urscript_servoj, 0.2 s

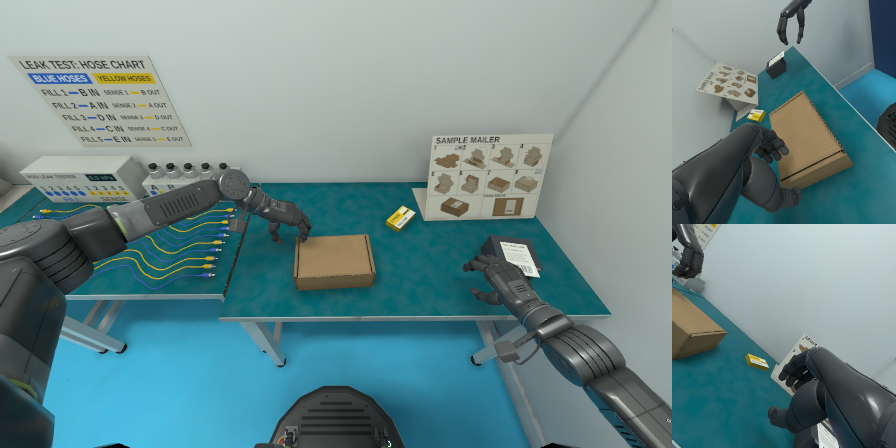R joints -38 47 14 129 24 -19 21, 369 -327 156, 55 10 -83, 81 20 56, 38, tips 15 20 125, 21 74 126, 4 72 126, -13 72 122, -28 77 109. L joints 74 40 -86 82 107 -52 -51, 504 124 144, 1 -2 -100, -16 99 -2, 47, tips 15 -14 125, 21 -77 126, 4 -76 125, -13 -79 122, -28 -74 109. Torso joints 336. Base. Head 0 47. Camera 77 -1 677, 67 0 -74, 0 -100 0
servoj([-0.6656, 0.8187, 0.2511, 2.2488, 0.4121, -0.3234, 0.3604]) # right
rq_move(154) # right
set_thumb([0.015, 0.020, 0.125]) # right
set_index([0.021, 0.074, 0.126]) # right
set_middle([0.004, 0.072, 0.126]) # right
set_ring([-0.013, 0.072, 0.122]) # right
set_little([-0.028, 0.077, 0.109]) # right
servoj([1.2840, 0.7027, -1.5084, 1.4286, 1.8657, -0.9159, -0.8903]) # left
rq_move(129) # left
set_thumb([0.015, -0.014, 0.125]) # left
set_index([0.021, -0.077, 0.126]) # left
set_middle([0.004, -0.076, 0.125]) # left
set_ring([-0.013, -0.079, 0.122]) # left
set_little([-0.028, -0.074, 0.109]) # left
set_torso([0.336])
set_base([0.000, 0.000, 0.0000])
set_head([-0.0008, 0.8202])

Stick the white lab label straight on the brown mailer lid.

servoj([-0.7602, 0.6922, 0.3871, 2.1256, 0.3810, -0.0833, 0.3420]) # right
rq_move(168) # right
set_thumb([0.015, 0.023, 0.125]) # right
set_index([0.021, 0.070, 0.126]) # right
set_middle([0.004, 0.069, 0.126]) # right
set_ring([-0.013, 0.070, 0.122]) # right
set_little([-0.028, 0.072, 0.109]) # right
servoj([1.3134, 0.6289, -1.5200, 1.3322, 1.8717, -0.9926, -0.9333]) # left
rq_move(168) # left
set_thumb([0.015, -0.024, 0.125]) # left
set_index([0.021, -0.072, 0.126]) # left
set_middle([0.004, -0.071, 0.125]) # left
set_ring([-0.013, -0.073, 0.122]) # left
set_little([-0.027, -0.073, 0.110]) # left
